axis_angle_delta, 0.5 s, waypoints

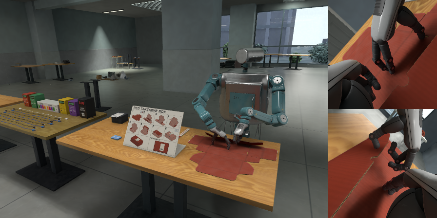R 578 -60 766, 1 2 -100, 10 100 2, 96, tips 16 -7 123, 21 106 124, 3 107 125. L 528 49 786, -8 2 -100, -97 21 8, 26, tips 17 -18 106, 16 -75 108, 6 -43 74. Base. Camera 1944 250 1451, -84 -46 -29, -47 88 -3

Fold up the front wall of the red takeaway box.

right position: -0.2 -0.1 -1.0; rotation: -0.86 0.51 0.03 1.6; thumb: 0.0 0.0 0.0; index: 0.0 0.0 0.0; middle: 0.1 0.1 0.1
left position: 0.7 0.1 -2.0; rotation: 0.39 0.92 -0.01 1.2; gripper: 2.5; thumb: 0.0 -0.2 0.0; index: 0.0 0.0 0.0; middle: 0.0 0.0 0.0
base: 0.0 0.0 0.0
